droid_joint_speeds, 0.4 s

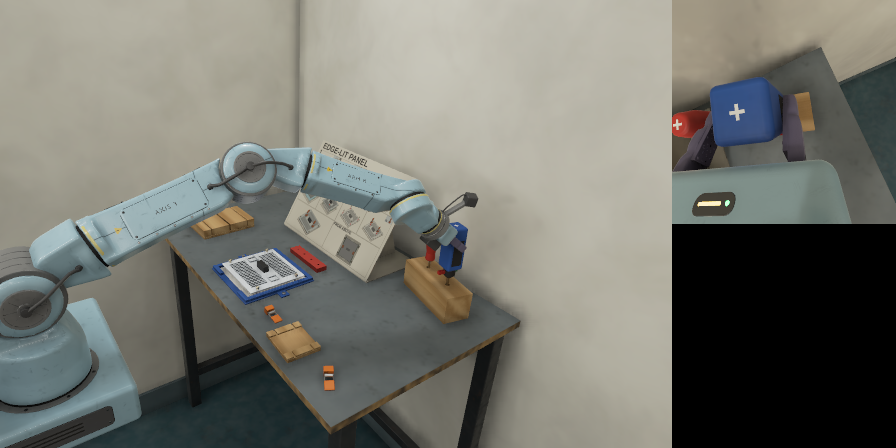R joints 1 66 -37 51 -109 -30 -28, 873 -203 986, 75 -19 -64, -25 -97 0, 62. Torso joints 529. Base. Camera 71 -796 1481, 55 72 -43, 81 -59 4

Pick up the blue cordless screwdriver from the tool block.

[0.00, 0.02, -0.01, -0.03, -0.01, -0.01, 0.03, 0.14, 0.000, 0.000, 0.000, 0.000]
